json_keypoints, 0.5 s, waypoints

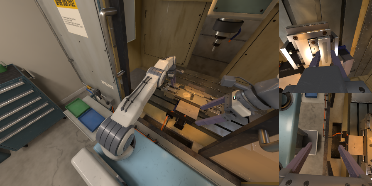R 533 -49 267, -3 41 -91, 100 -2 -4, 80. L 946 163 37, 20 -28 -94, 98 1 21, 32. Camera 226 46 603, 56 40 -72, 57 -82 0
{"right": {"points": [536.6, -98.7, 376.7, 483.4, -48.1, 269.3, 583.3, -50.2, 265.5]}, "left": {"points": [922.4, 196.1, 149.8, 971.7, 162.9, 42.4, 921.3, 162.6, 31.7]}}

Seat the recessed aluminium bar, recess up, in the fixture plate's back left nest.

{"right": {"points": [536.5, -98.6, 376.7, 483.3, -48.0, 269.4, 583.3, -50.1, 265.5]}, "left": {"points": [922.3, 196.1, 131.0, 956.6, 162.7, 20.4, 936.0, 162.6, 16.1]}}
